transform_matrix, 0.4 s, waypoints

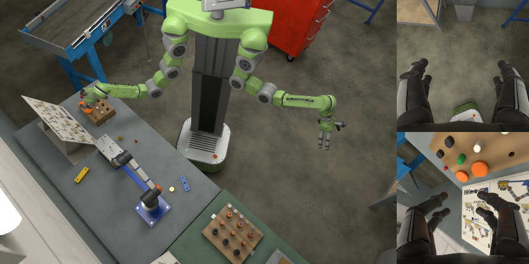R 313 -722 175, -11 -70 -71, 88 27 -40, 54, tips 18 -35 147, 18 35 146, -18 35 147, -18 -35 146. L 269 718 261, 17 47 -87, 91 -42 -5, 126, tips 18 74 147, 18 -74 147, -18 -74 147, -18 74 147. Base. Camera 1137 137 1505, -50 -9 -86, -23 97 4
right matrix: -0.472 0.875 -0.106 0.313 0.664 0.274 -0.696 -0.722 -0.580 -0.399 -0.710 0.175; gripper: 0.054; thumb: 0.018 -0.035 0.147; index: 0.018 0.035 0.146; middle: -0.018 0.035 0.147; ring: -0.018 -0.035 0.146
left matrix: 0.384 0.908 0.168 0.269 0.778 -0.416 0.471 0.718 0.497 -0.051 -0.866 0.261; gripper: 0.126; thumb: 0.018 0.074 0.147; index: 0.018 -0.074 0.147; middle: -0.018 -0.074 0.147; ring: -0.018 0.074 0.147
base: 0.000 0.000 0.000

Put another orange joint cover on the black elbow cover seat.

right matrix: 0.196 0.957 -0.213 0.316 0.736 -0.287 -0.613 -0.732 -0.648 -0.036 -0.761 0.135; gripper: 0.055; thumb: 0.019 -0.034 0.147; index: 0.018 0.035 0.147
left matrix: 0.384 0.909 0.165 0.269 0.781 -0.414 0.467 0.719 0.493 -0.050 -0.869 0.261
base: 0.000 -0.001 0.000
